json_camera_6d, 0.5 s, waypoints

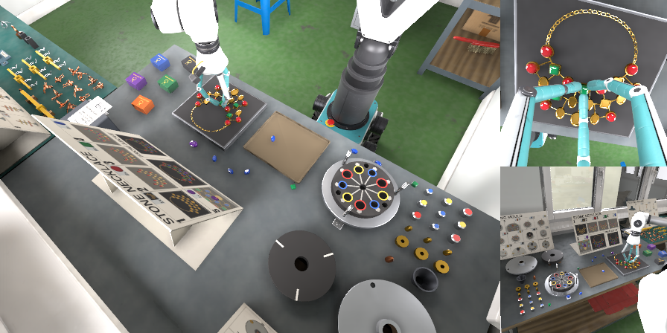R -91 -207 829, 7 46 89, -55 -72 42, 11, tips 0 -10 200, 11 6 200, -11 6 200. Base. Camera 668, -7 -46 -88
{"arm": {"position": [-0.091, -0.207, 0.829], "rotation": [-0.834, 0.513, -0.204, -0.548, -0.725, 0.418], "gripper": 0.011, "thumb": [0.000, -0.010, 0.200], "index": [0.011, 0.006, 0.200], "middle": [-0.011, 0.006, 0.200]}, "base": [0.000, 0.000, 0.000]}

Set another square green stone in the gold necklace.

{"arm": {"position": [-0.091, -0.207, 0.829], "rotation": [-0.829, 0.519, -0.209, -0.556, -0.720, 0.416], "gripper": 0.015, "thumb": [0.000, -0.011, 0.200], "index": [0.014, 0.008, 0.200], "middle": [-0.012, 0.007, 0.200]}, "base": [0.000, 0.001, 0.000]}
